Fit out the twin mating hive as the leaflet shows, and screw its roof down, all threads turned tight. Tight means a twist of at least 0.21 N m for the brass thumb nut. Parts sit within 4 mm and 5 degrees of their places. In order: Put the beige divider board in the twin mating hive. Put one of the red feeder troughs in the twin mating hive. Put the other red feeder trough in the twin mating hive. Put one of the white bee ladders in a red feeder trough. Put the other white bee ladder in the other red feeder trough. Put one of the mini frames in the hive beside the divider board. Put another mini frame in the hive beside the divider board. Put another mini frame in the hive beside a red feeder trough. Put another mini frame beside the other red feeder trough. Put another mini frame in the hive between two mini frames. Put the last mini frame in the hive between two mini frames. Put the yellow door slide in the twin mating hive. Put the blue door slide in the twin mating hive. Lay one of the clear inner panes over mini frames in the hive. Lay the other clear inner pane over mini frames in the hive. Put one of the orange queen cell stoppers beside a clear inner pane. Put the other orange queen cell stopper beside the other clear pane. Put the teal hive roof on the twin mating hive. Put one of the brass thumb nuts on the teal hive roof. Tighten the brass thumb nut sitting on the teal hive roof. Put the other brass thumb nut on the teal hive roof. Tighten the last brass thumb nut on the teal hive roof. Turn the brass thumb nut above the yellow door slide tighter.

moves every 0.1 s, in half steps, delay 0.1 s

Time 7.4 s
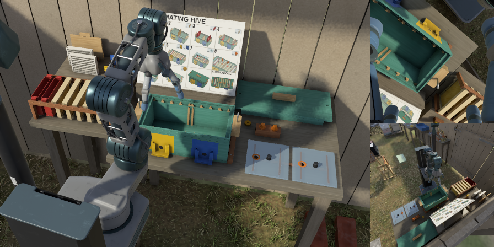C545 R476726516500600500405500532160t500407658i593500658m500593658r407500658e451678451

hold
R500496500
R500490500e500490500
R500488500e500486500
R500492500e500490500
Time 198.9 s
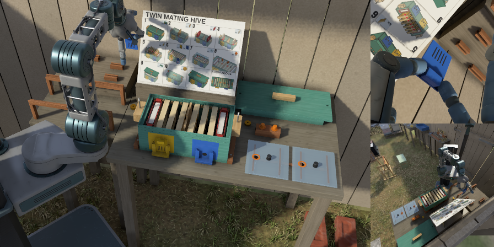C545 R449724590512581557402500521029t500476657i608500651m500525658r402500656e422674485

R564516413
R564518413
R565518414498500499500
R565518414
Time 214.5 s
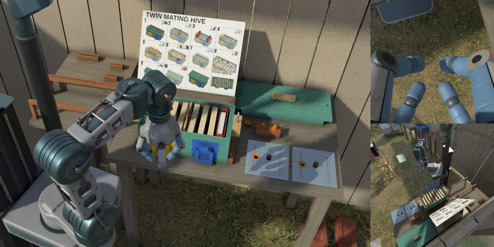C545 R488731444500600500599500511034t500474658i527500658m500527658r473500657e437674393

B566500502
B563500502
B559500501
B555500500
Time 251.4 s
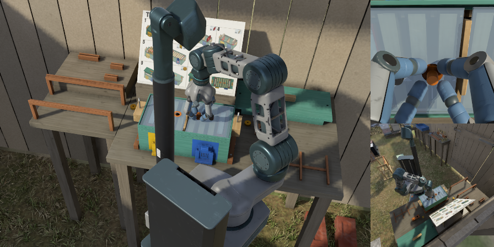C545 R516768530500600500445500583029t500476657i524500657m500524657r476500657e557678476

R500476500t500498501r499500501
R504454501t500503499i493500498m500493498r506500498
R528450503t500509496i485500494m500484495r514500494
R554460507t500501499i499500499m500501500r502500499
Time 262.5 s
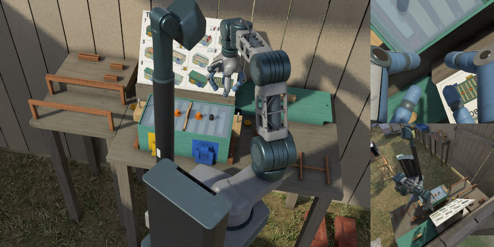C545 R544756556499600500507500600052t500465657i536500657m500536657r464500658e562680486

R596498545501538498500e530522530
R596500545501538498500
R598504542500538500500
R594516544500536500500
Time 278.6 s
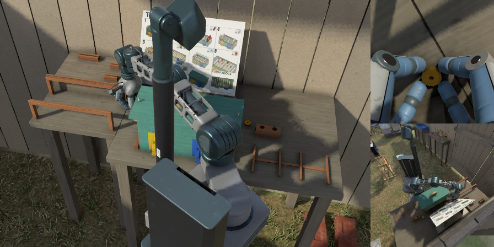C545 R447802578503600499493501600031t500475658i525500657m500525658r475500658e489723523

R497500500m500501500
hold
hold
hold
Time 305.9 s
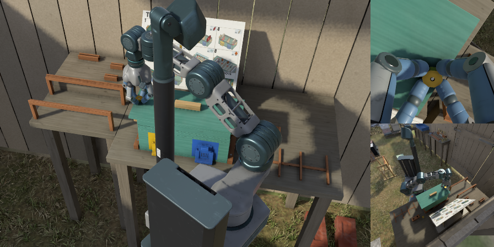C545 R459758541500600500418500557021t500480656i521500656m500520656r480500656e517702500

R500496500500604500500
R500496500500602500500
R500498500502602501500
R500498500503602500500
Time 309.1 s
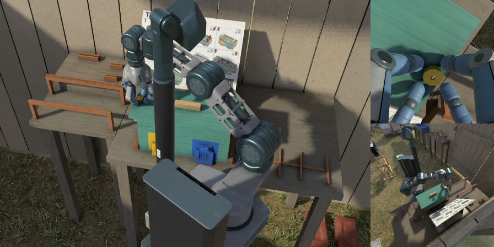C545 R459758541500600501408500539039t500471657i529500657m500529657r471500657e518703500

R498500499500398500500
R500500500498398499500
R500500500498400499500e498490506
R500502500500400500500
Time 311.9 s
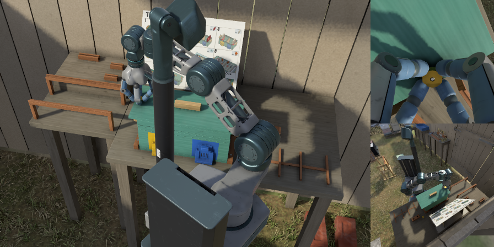C545 R459759541500600500400500509021t500480656i520500656m500520656r480500656e518701502

R500496500500612500500
R500496500500612500500e481502486
R500496500500612500500
R500496500500612500500
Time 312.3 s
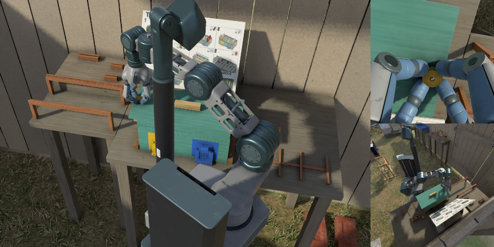C545 R459759541500600499440500580021t500480656i520500656m500520657r480500656e516703498

R500496500501610498500
R500496500501610498500i479500489m500479488
R500496500501612498500
R500496500500612500500
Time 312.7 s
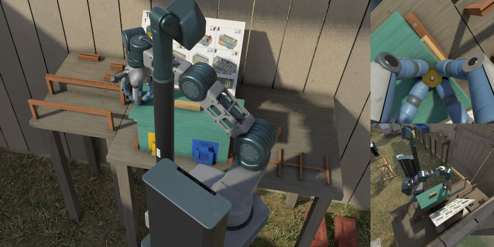C545 R459759541500600499518501598021t500480656i520500656m500520657r480500656e512702497

R500496500500612500500
R500496500501610498500
R500496500501594498500
R500496500501574498500
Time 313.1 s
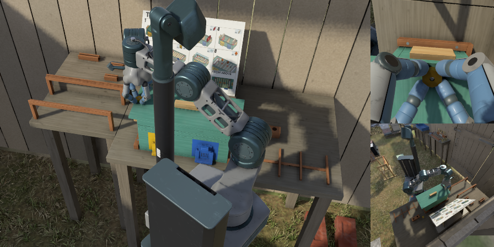C545 R459759541500600500584500555021t500480656i520500656m500520657r480500656e507702497

R500496500500544500500i480500489r519500490
hold
hold
R500496500500496500500t500509495i484500491m500483491r516500492
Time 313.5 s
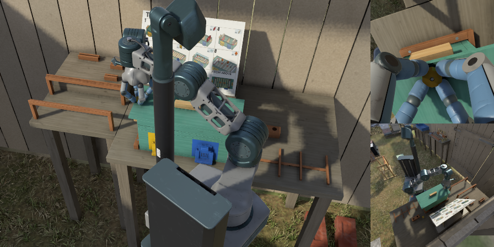C545 R459759541500600500595500530021t500480656i520500656m500520657r479500656e504702498

R500496500500490500500t500504498i494500497m500493497r506500497
R500496500500468500500t500499500i501500500m500501500r499500500
R500496500500444500500t500497500i503500500m500503500r497500500
R501498498500430500500t500495500i505500500m500504500r496500500
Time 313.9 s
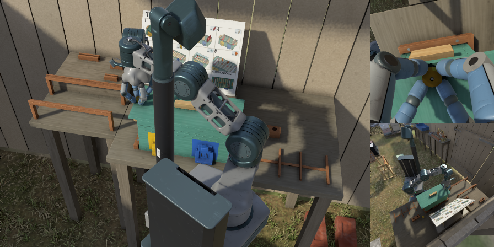C545 R459758541500600500589500545025t500478656i521500657m500522657r478500656e505702497

R503500500500426500500t500493500i507500500m500506499r494500500
R500500500500428500500t500495501i506500501m500506500r495500501
R500500500499436502500t500497501r496500501
R501500498499460502500
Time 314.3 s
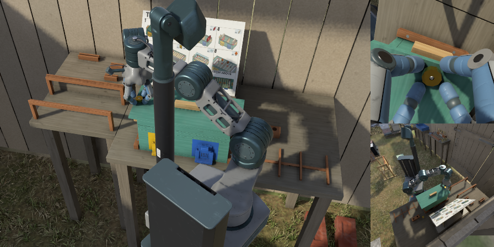C545 R459758541500600500554499584038t500472657i528500657m500528657r472500657e508701497

Ri501500500
Ri501500500
Rt500499500
hold
hold
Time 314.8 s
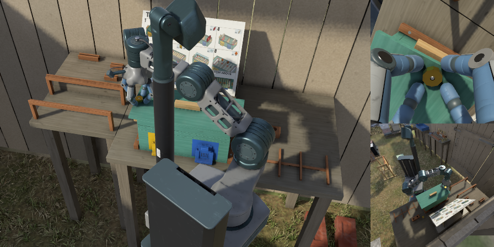C545 R459758541500600500544500590040t500470657i529500657m500530657r471500657e510702497

Rt500509500i495500500m500491500r504500500
hold
R500500500500502500500t500504500m500496500r504500500
R500500500500508500500t500503500i495500500m500497500r504500500
R500500500500526500500t500499500i495500500m500501500r504500500
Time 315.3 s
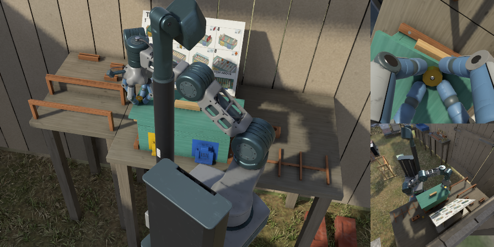C545 R459758541500600500545500589026t500477657i525500657m500523657r474500657e510702497

R500500500500546500500t500501500i499500500m500499500r501500500
R500500500500570500500t500508496i489500494m500488494r511500494
R500500500500588500500t500515492i479500488m500477488r521500488
R500500500501596498500t500515492i477500487m500476487r523500487
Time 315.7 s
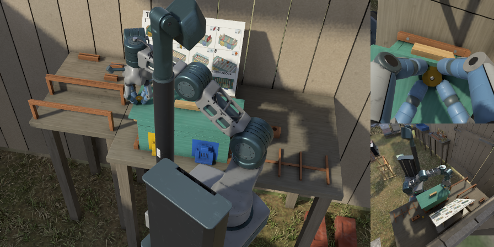C545 R459758541500600500571500570023t500479657i522500657m500521657r478500657e507702497

R500498500501596498500r521500489
R500498500500596500500t500514493i478500487m500476487r522500488e489494502
R500498500500596500500e500498500
R500496500500596500500m500476486e500498500
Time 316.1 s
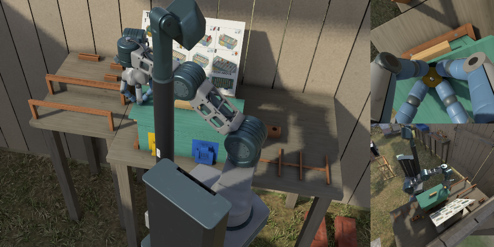C545 R459759541500600500600500507021t500480656i520500656m500520656r479500656e503702498

R500496500500596500500e500494500
R500498500500596500500e500498500
R500496500500594500500e500498500
R500496500500586500500
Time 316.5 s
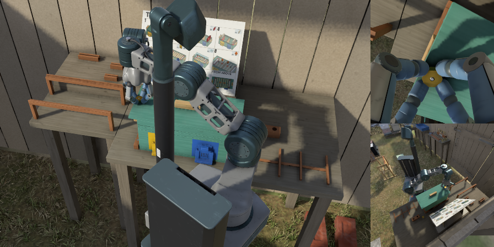C545 R459759541500600500580500440021t500480656i520500656m500520656r479500656e503702498

R500498500500570500500e500498500
R500496500500540500500
R500496500500514500500
hold
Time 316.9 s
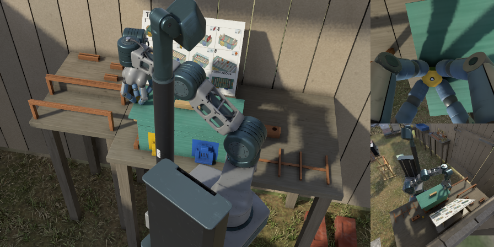C545 R459758541500600500542500409021t500480656i520500656m500520656r480500656e503702498

hold
Rt500507497i488500495m500487494r511500495
Rt500501500i501500500m500501500r501500500
Rt500498500i502500500m500502500r498500500
Rt500496500i504500500m500504500r496500500
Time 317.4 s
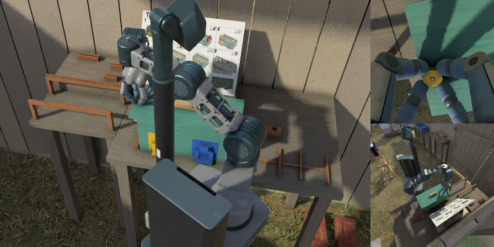C545 R459758541500600500540500409024t500479656i522500657m500522657r478500656e503702498

Rt500493500i506500500m500506500r493500500
R501500498t500493500i506500500m500507500
Rt500495501i505500501r495500501
hold
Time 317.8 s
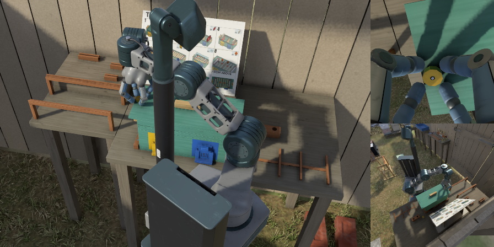C545 R459758541500600500541500409037t500472656i528500657m500528657r472500656e503702498

Rm500501501
hold
R500494500t500499500
R500480500
R500472500
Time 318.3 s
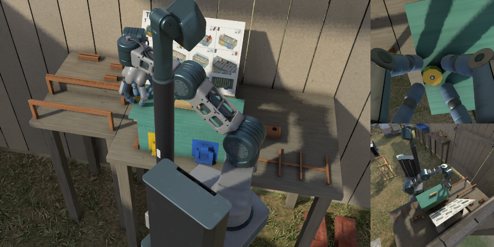C545 R459757541500600500541500409041t500470657i530500657m500530658r471500657e503701498

R500472500
R500480500
hold
hold
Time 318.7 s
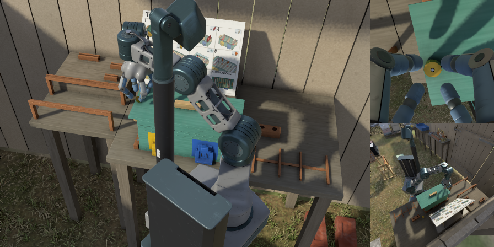C545 R459752541500600500541500409042t500470657i530500657m500530658r471500657e503696497

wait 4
R501500498
hold
hold
R500500500
R500496500t500504500i496500500m500495499r504500500
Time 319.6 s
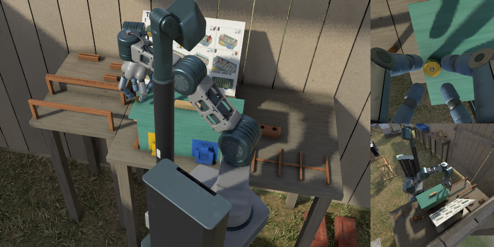C545 R459752541500600500541500409042t500470657i530500657m500530658r471500657e503696497

R500480500
R500466500t500502500i499500500m500499500r501500500
R500474500t500504498i492500497m500492497r507500497
Rt500499500i499500500m500499500r500500501
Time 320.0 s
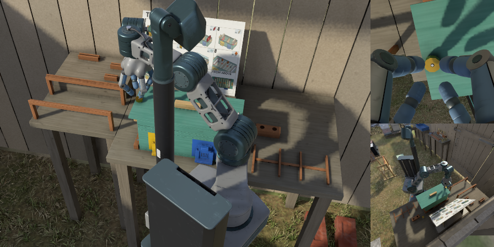C545 R459748541500600500541500409035t500473657i527500657m500527657r473500657e503692497

Rt500504498i492500497m500493497r507500497
Rt500509497i487500495m500488495r513500495
R498500499500498500500t500511495i484500492m500484492r517500492
R492498497500484500500t500508497i489500495m500489495r511500495
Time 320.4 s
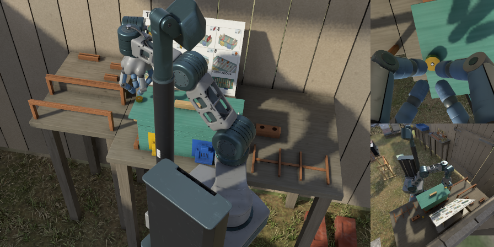C545 R459747541500600500541500409017t500480654i516500653m500516653r484500653e503691496

R485496497500468500500t500492504i512500505m500512505r488500505
R482494497500462500500i515500507m500514507
R481494499502462501500t500492504
R480496497502460501500
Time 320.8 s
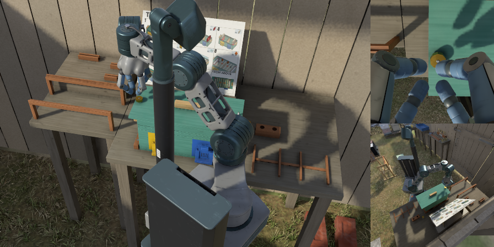C545 R456747541500600500560499420028t500476657i522500656m500522656r478500656e503690496

R481496496500460500500r498500501
R481496496500462500500
R481494496500462500500
R482494497500460500500
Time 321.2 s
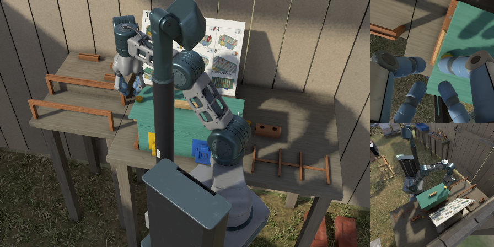C545 R452746540500600500581500441032t500475657i525500658m500525658r475500657e501690495

R481494496500460500500
R481496496500462500500
R482494497500462503500
R481494499500462503500
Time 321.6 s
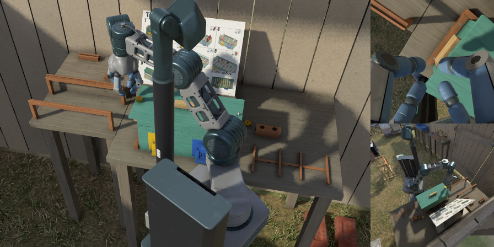C545 R448745539501600500594499467032t500475657i525500658m500525658r475500657e499688495

R482494497500460500500
R480494497500460500500
R478494496500462500500
R482496497500462500500
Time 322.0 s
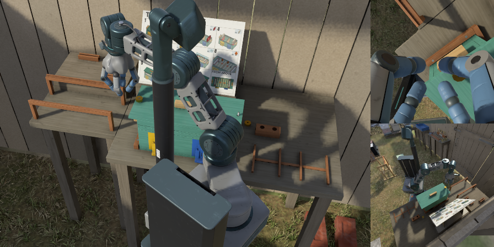C545 R443744539500600500600500496032t500475657i525500658m500525658r475500657e498688495

R481496496500460500500
R482494497500460500500
R482494497500462500500
R480494497500462500500
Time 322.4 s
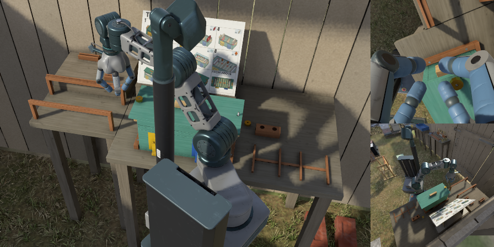C545 R439743538500600500597500525032t500475657i525500658m500525658r475500657e495686494

R480494497500462500500
R482494497500462500500
R481496496502460501500e485494494
R481496496502460501500e479492487
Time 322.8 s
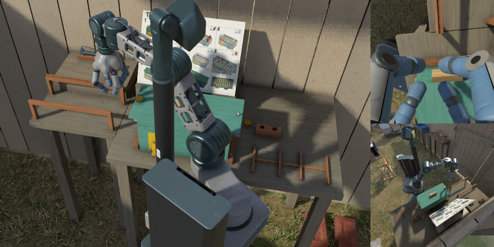C545 R435742537500600500586500551032t500475657i525500658m500525658r475500657e491686493

R481494496500462500500e473496485
R480496497500462500500e481504499
R482496497500464500500e493510512
R493498500500478500500e499510514
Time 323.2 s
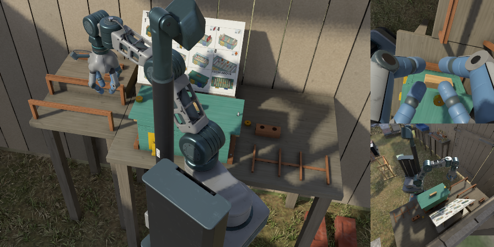C545 R431742537500600500567500574032t500475657i525500658m500525658r475500657e486685491

hold
hold
R500498500500500500500
hold
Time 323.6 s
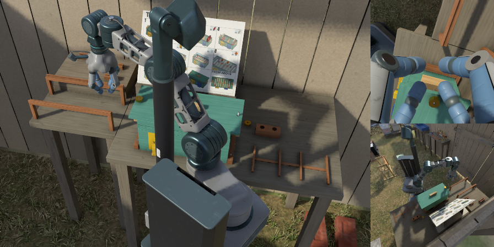C545 R430741537500600500562500578032t500475657i525500658m500525658r475500657e486687493

hold
hold
hold
R499500502e505508511
Re509516519
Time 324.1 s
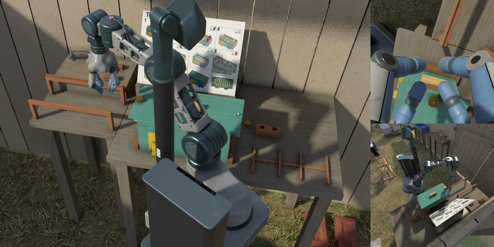C545 R430741537500600500562500578032t500475657i525500658m500525658r475500657e486687493

R502500501e510520520
Re509518514
R501500496
hold
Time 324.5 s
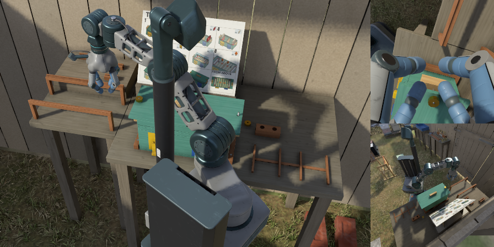C545 R430741537500600500562500578032t500475657i525500658m500525658r475500657e488690497

hold
hold
R504470501500498500500
R513442502500494500500
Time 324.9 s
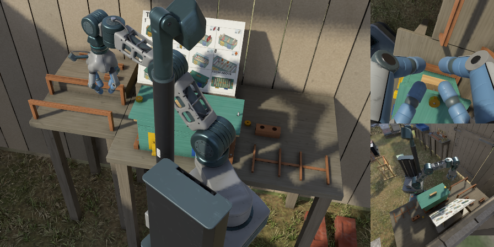C545 R430741537500600500562500578032t500475657i525500658m500525658r475500657e488690497

R535434503500486500500
R560444507500476500500
R581462512500468500500
R589480511500464500500
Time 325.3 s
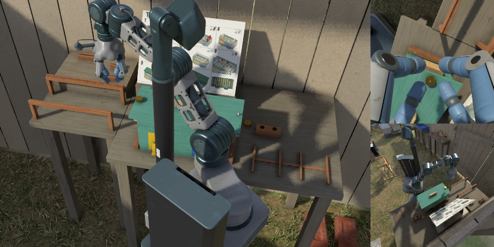C545 R439728538499600500551500586032t500475657i525500658m500525658r475500657e492688496

R591488512498462499500
R591490512498462499500
R591490512498462499500
R593490511500462500500
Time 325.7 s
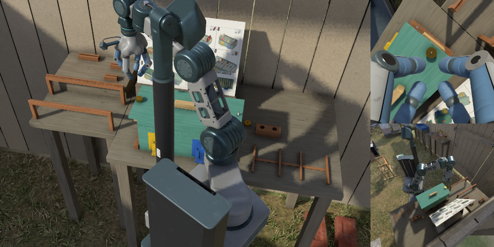C545 R458726540500600500526500597032t500475657i525500658m500525658r475500657e508682495

R593490511500462500500e575488493
R592490513500460500500
R592490513498460499500
R589490511500462497500
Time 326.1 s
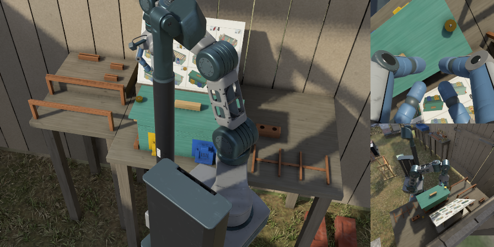C545 R478723543499600500497500600032t500475657i525500658m500525658r475500657e524679492

R591490512501462498500
R593490511500462500500
R593490511498462499500
R591490512498462499500
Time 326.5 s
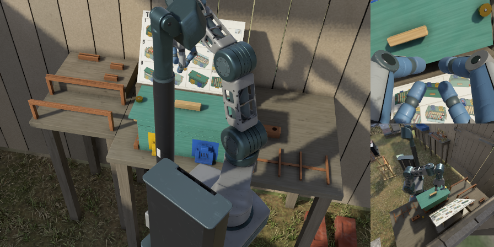C545 R498721545500600500469500595032t500475657i525500658m500525658r475500657e537677489

R591490512500462500500
R591488512500462500500
R591488512501462498500
R591492512501460498500
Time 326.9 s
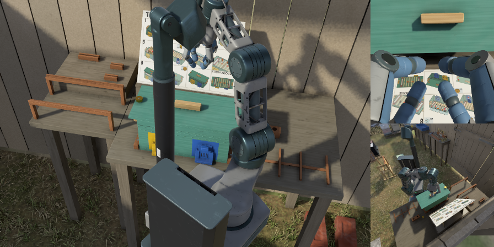C545 R517719547499600500444500583032t500475657i525500658m500525658r475500657e547676486

R593492511500460500500
R593490511498462499500
R589490513500462497500
R589490513501462498500
